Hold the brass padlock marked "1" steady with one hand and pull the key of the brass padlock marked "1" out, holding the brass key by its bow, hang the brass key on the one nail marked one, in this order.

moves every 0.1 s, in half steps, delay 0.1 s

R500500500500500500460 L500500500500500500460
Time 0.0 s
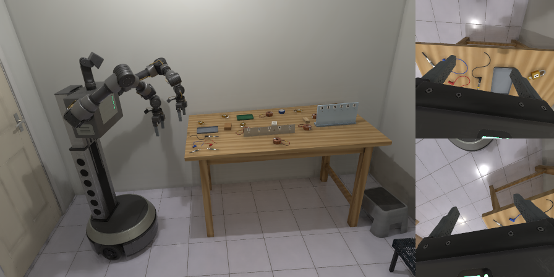C527 R403707689500600500515500599110e376597647 L436707744500600500515500599110e403620791

R508506493503510499460 L502506485497510501460
R524514481504526500460 L504514459492526502460
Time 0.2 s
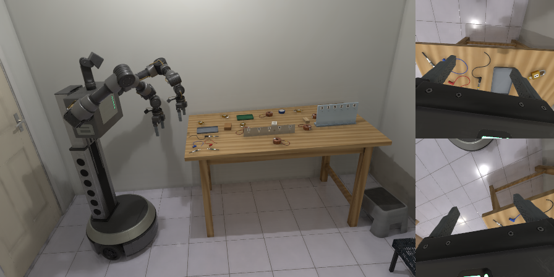C527 R403707689500600500516500599102e376597647 L436707744500600500516500599110e403620791

R540524470507544499460 L510524432486544501460
R552532460508558498460e532550442 L515532412481558501469
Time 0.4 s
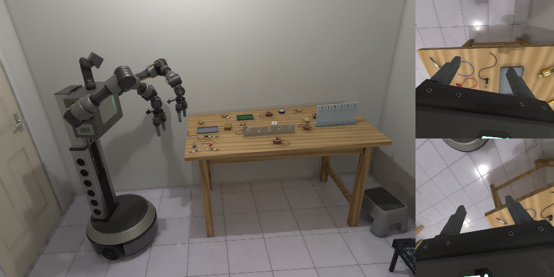C527 R406709687500600502528498596073e377599644 L437709738499600496528504596086e404621789

R558536454509564500500e535562433 L513536402478564499500
R559538455511566501500 L514536400476566498500
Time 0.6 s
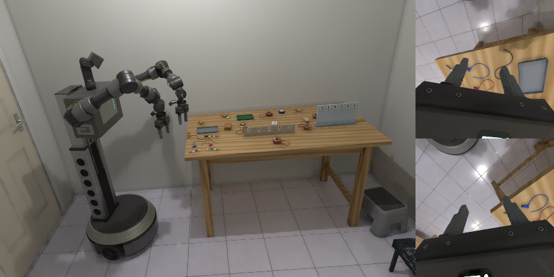C527 R412713683502600505550495587066e380604638 L439713728497599489550511586062e406624785

R558538457512566502500e524564436 L514536400475566495500
R558536457512566502500e521568438 L514536400475564491500
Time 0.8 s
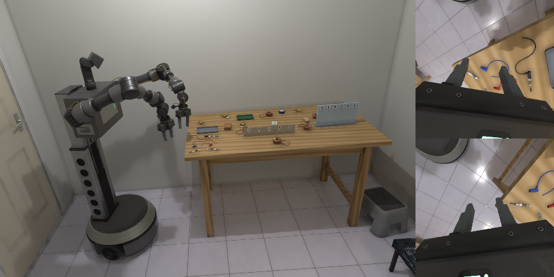C527 R419717678502600509570492571040e384610631 L440717717494598481569518570062e408627779

R558536457511566504500e516566447 L514534400473562487500
R557536456510564506500 L513534402471562486500
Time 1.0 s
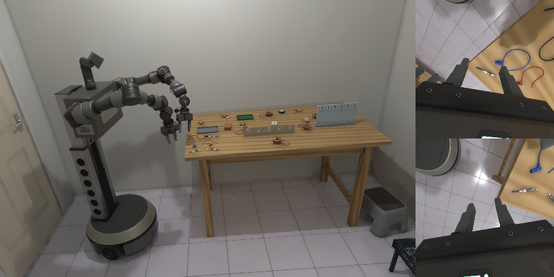C527 R425721673503599513585490551040e386618624 L442721706492596474584521549062e410631772

R558536457512564507500 L513536402472562484500e507536438
R557536459512564507500 L513536402471562482500e505536434
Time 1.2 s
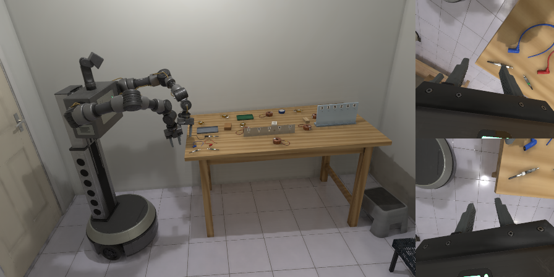C527 R433726667504598517597492523040e388628618 L443726693489593464596519520062e411637762

R555534459512562507500 L513532407472556480500
R548530463512556507500 L513528415474550481500
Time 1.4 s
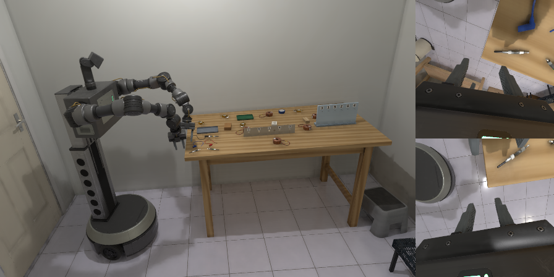C527 R438729663505598520600494504040e388631617 L445729685487590459599515501062e411639758

R543524469510546508500 L512524429477542483500
R534520476508536507500 L508520445481532485500
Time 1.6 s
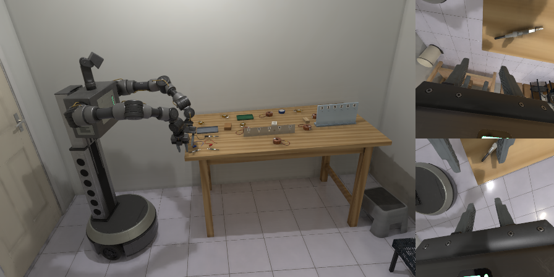C527 R443732659507597523599497484040e389636614 L446732676485587454598508482062e411644751

R521512487505522503500 L505512466488520489500
hold
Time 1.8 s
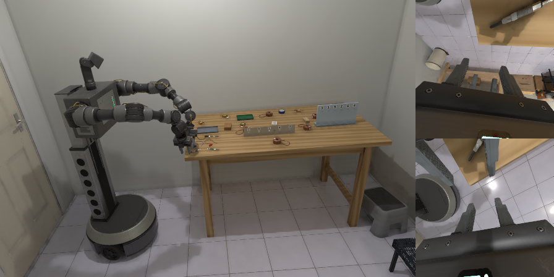C527 R446734657507597525596500472040e389640614 L447734671484585450596502472062e410648746

hold
hold
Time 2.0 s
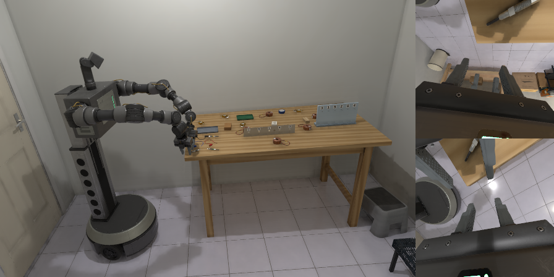C527 R447735657507597525596500471040e389641614 L447734670484585450595500470062e410649745

hold
B500500501
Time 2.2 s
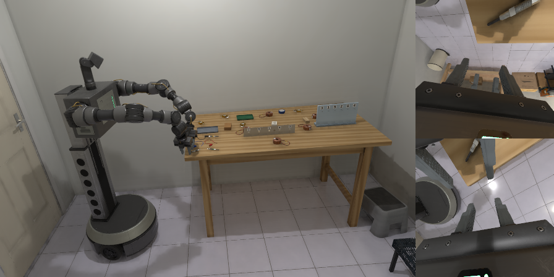C527 R447734657508597525596500471040e389641614 L447734670484585450595500470062e410649745

B503500506
B507500517
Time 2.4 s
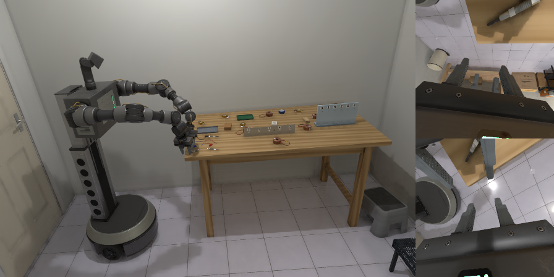C527 R447734657508597525596500471040e389641614 L447734671484585450596500470062e410649745

L502500501 B511500529
L504502505 B515501540
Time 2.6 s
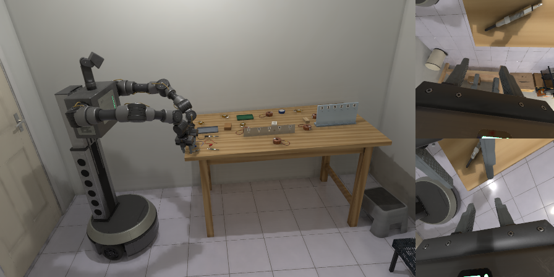C527 R450734662507596525597500474040e392641616 L449734675486585449596500474062e410649747

R502502505 B519501548
B523501557
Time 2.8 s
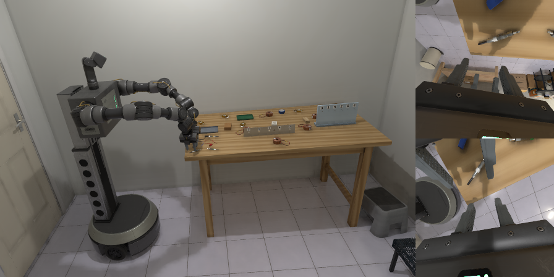C527 R456734672505597526598500481040e400641621 L455734686489585449598500480062e411649754

R501500503 L499500502 B525501564
B528502570
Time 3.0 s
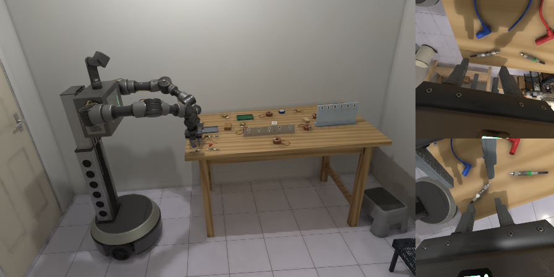C527 R464734691502597526600500492040e417641636 L462734704495585448600500491062e410649769

B530502576
R500500504 L500500504498498499500 B531502577
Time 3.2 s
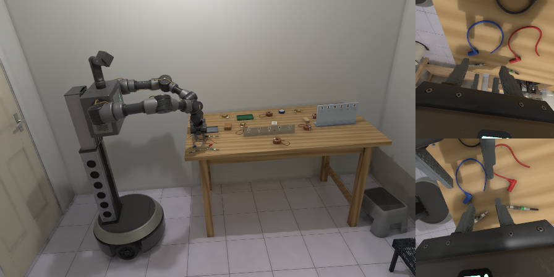C527 R469734705500597526600500501040e424641644 L466734718500585448600500500062e409649775

B531502578
B531502578
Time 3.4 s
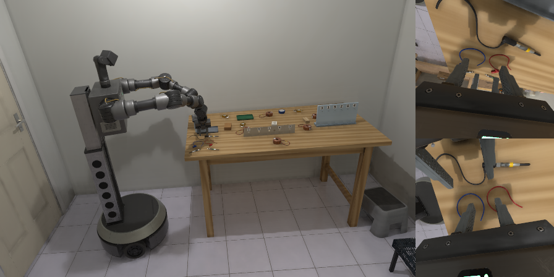C527 R475735726497597526599500512040e437641659 L469734739507585447599500513062e406648789

L498498499 B530502576
B528502572
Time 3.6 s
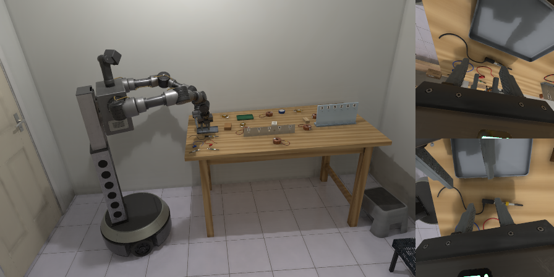C527 R477734747494597525597500524040e447641676 L470734759513585449597500524062e401649802

B526502566
B523502558
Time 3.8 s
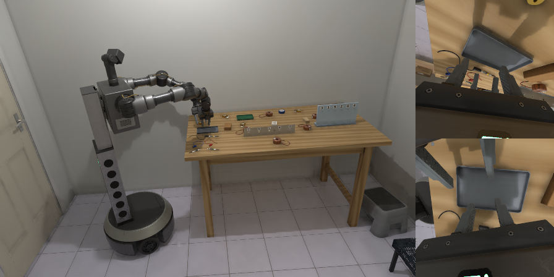C527 R477735767491597524594500534040e455641694 L469734778518585450594500535062e396649813

R499498497 L499498497 B520501550
L500498496 B516501540
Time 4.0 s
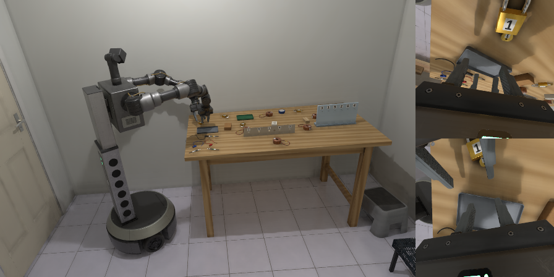C527 R475735782489597523591500542040e460641708 L466734792523585452591500542062e390649822

R500498496 B512501531
R500498496 B508501520
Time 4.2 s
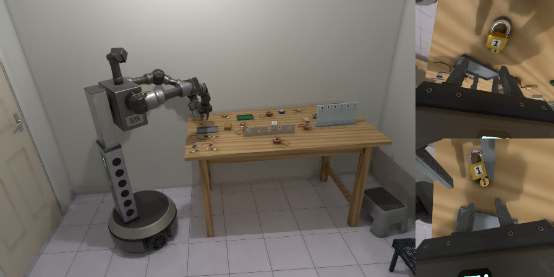C527 R474735792488597523588500547040e463641719 L464734801525585453588500547062e386649827

L499498497500502500500 B504501508
R500498496500502500500 L500498496
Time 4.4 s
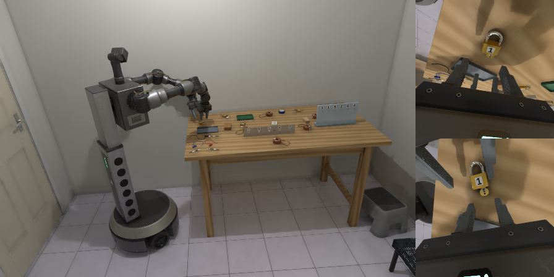C527 R473735796487597522587500550040e464641724 L463734806526585454587500549062e384649830

hold
hold
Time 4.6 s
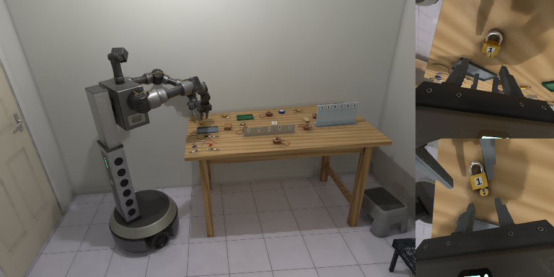C527 R473734796487597522587500549040e465641724 L464734805526585453587500549062e384649830

hold
hold
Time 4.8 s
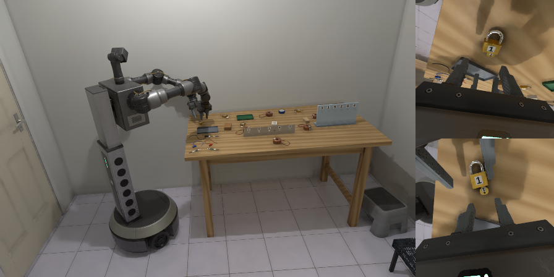C527 R473734795487597522587500549040e465641724 L464734805526585454587500549062e384649830

R496506507 L502510505
R493512512 L504518509
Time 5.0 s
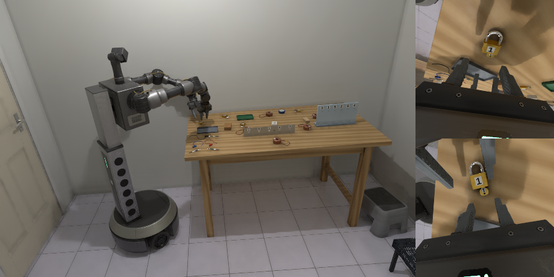C527 R473734796487597522587500549040e465641724 L464734805526585453587500549062e384649830

R490520517500498500500 L504530509500498500500
R489524519 L505538512
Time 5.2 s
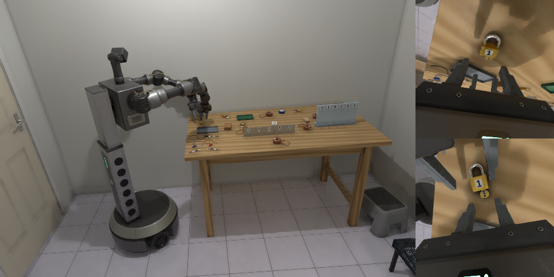C527 R472736797487597522587500549040e464642726 L464737806526585454587500549062e384651829

R491530516500498500500 L502542508
R494532510 L501540503500498500500
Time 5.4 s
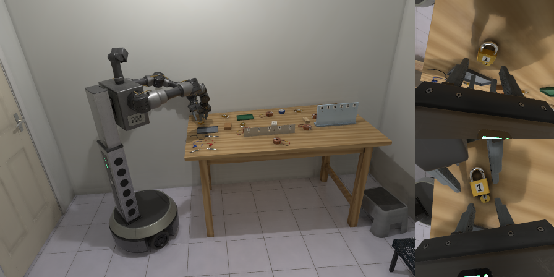C527 R471739799487597522587500550040e462645728 L464741808526585454587500549062e385654828

R498526503 L500532500
R500518500 L501522498
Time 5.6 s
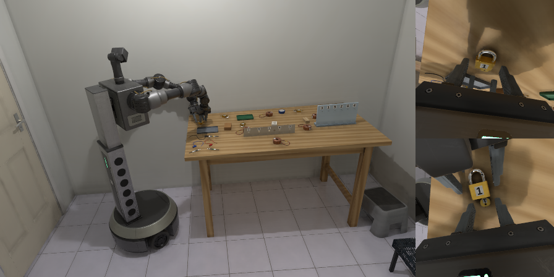C527 R470743800487597522587500550040e461648730 L464745808526585454587500550062e386658827

L500510500
hold
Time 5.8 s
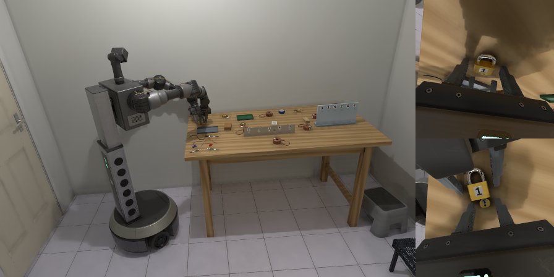C527 R471744800487597522587500550040e461649730 L465747808526585454587500550062e386660826

R500500500
hold
R500502500 L500500500500500500460
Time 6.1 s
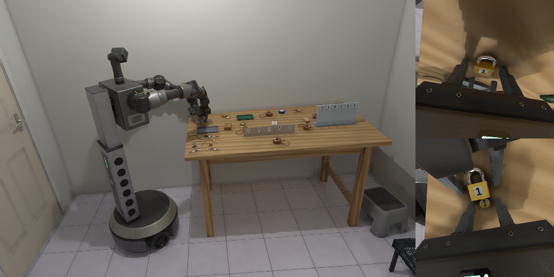C527 R471744800487597522587500550040e461649730 L464748808527585454586500550062e386660826

R498510499 L500500500500500500460
R497520501 L500500500500500500460
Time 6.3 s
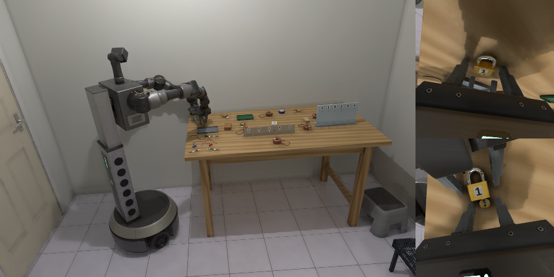C527 R471745800487597522587500550040e460650730 L464748808527585454586500550062e386660826

R497518501 L500500500500500500460
R499512502 L500500500500500500490
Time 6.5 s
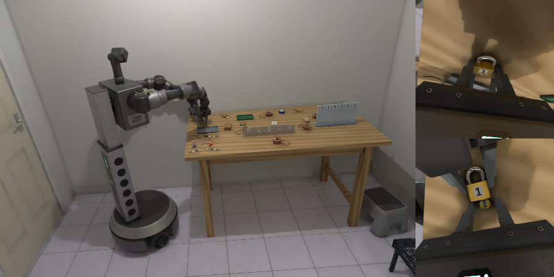C527 R470747800487597522587500550040e460651731 L464748808527585454586500550040e386660825

R500506500 L500500500500500500490
L500500500500500500490
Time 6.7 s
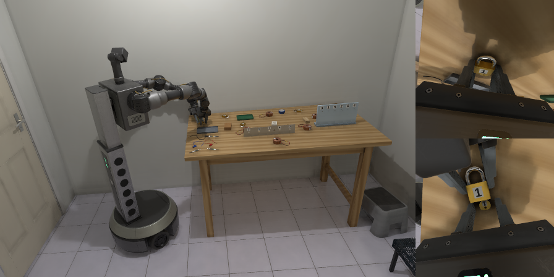C527 R470748800487597522587500550040e460652731 L465748808527585454586500550040e386660825

hold
R500500500
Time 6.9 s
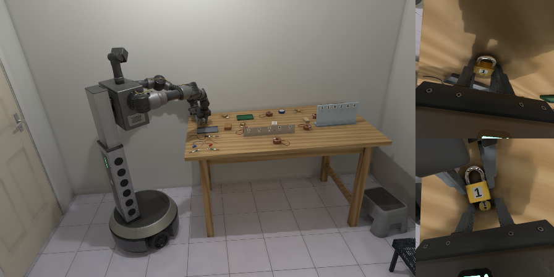C527 R470748800487597522587500550040e460652731 L465748808527585454587500550040e386660825

hold
hold
R500500500500500500460
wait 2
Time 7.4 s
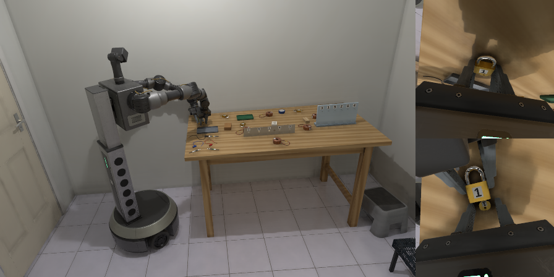C527 R470748800487597522587500550038e460653731 L465748808527585454587500550040e386660825

hold
hold
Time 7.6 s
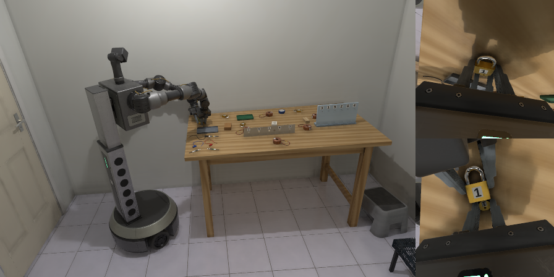C527 R470748800487597522587500550021e460653731 L465748808527585454587500550040e386660825

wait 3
R500500496
R503500490
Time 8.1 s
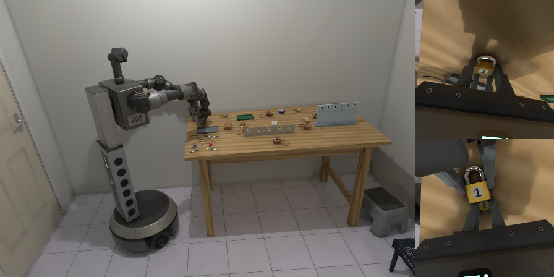C527 R470748800487597522587500550021e460653731 L464748808527585454587500550040e386660825

R509500484
R512500479 L499500502
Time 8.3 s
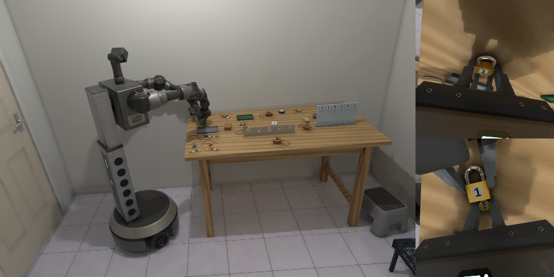C527 R471748800487597523587500550021e460652730 L465748807527584453587500550040e386660825

R514500476
R514500476
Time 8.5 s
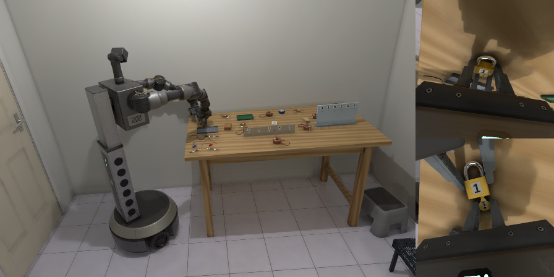C527 R472748798487597523587500550021e462652729 L465748807527584454587500550040e386661825

R511500481
R507500488
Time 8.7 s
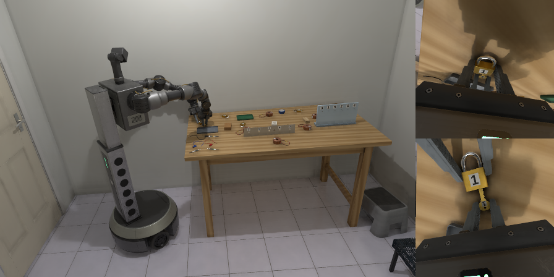C527 R473748795487597522587500550021e463651727 L464748807527585454586500550040e386660825

hold
hold
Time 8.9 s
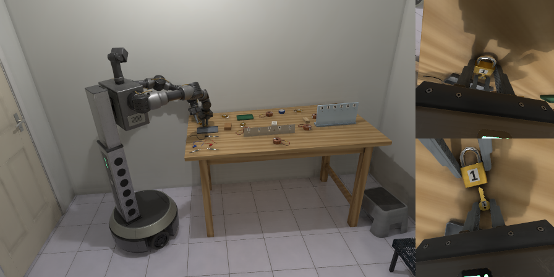C527 R474749794487597522587500550021e464651725 L464748808527585454587500550040e386660825

hold
R502492497500512509500 L500500500500500500523
R503484495497526521500
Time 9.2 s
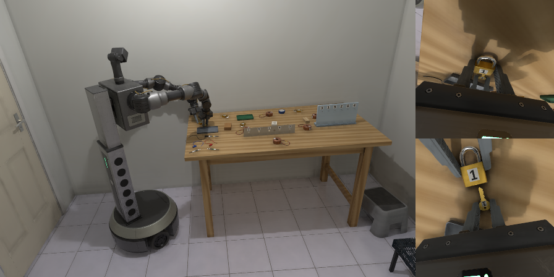C527 R474748794486597522587501549021e465651725 L464748808527585454586500550040e386660825

R504478493497538530500
R502476492496546537500
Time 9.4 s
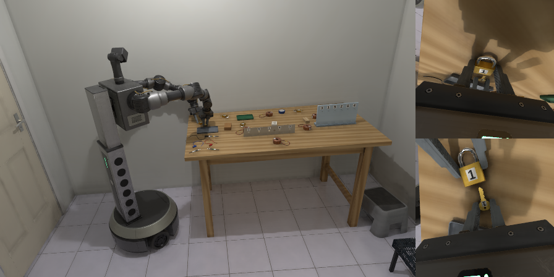C527 R474747793482596523591507542021e465652724 L464748808527585454586500550040e386660825

R505474491497550539500
R506472494496550541500 L500496500
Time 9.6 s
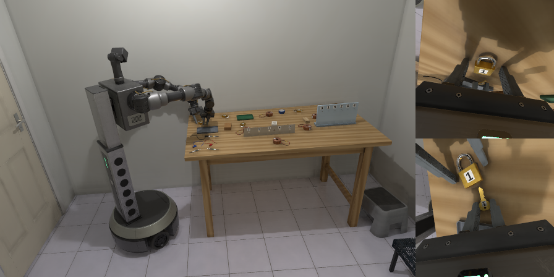C527 R475744793474593525595520525021e466653722 L464748808527585454586500550063e386660825

R506470494496550541500 L500476500
R507470495495550538500 L500454500
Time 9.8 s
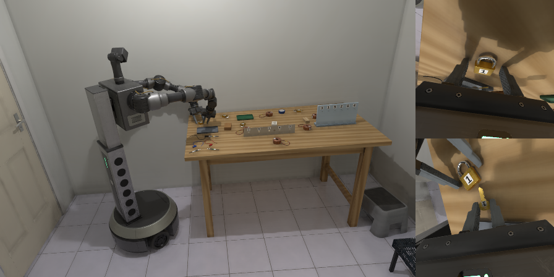C527 R475741792465589530593535507021e468655720 L464747808527585454586500550063e386660825

R509470496494550540500 L501430498
R508472498496548541500 L500418496
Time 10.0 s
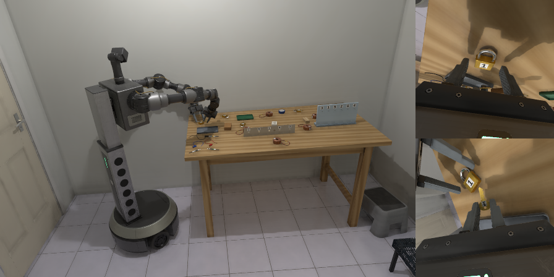C527 R476738791458584535587548488021e469657716 L465743808527585454586500550063e385657827

R513472498497548539500 L502412497
R513472498494548540500 L504412493500500500500
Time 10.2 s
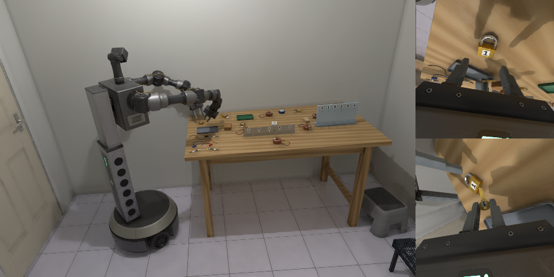C527 R477735791453578542575560472021e470659714 L465734807527585454586500550063e384650829

R514470499496548541500 L505412491
R516470500496548541500 L504412493
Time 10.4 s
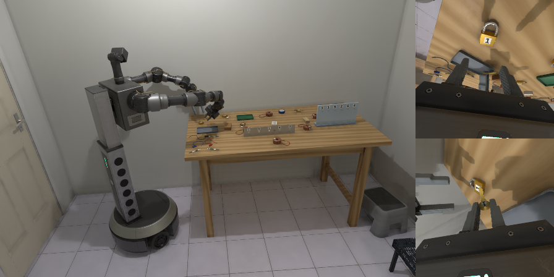C527 R479732791450571549558570458021e472661710 L465724807527585454586500551063e383643830

R519470499496548541500 L504412493e494436494
R521472500495548543500 L505412491
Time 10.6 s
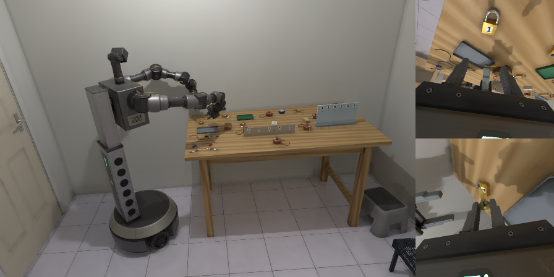C527 R480728791449564557538576448021e473664705 L466715806527585454586500551063e383637831

R522472501495546543500 L505420491
R524472502495546543500 L504428493
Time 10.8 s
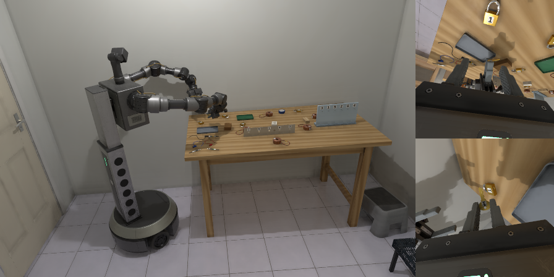C527 R483725791451558565515579441021e475668700 L466705805527585454586500551063e382630830

R524472502495548543500 L502444497
R527472501494548544500 L502456497
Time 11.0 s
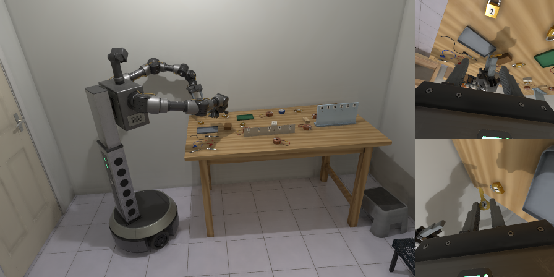C527 R485722791454552572492579439021e475672695 L467697804527585454586500551063e381625829

R530472500494548544500 L502476497
R530472500494548544500
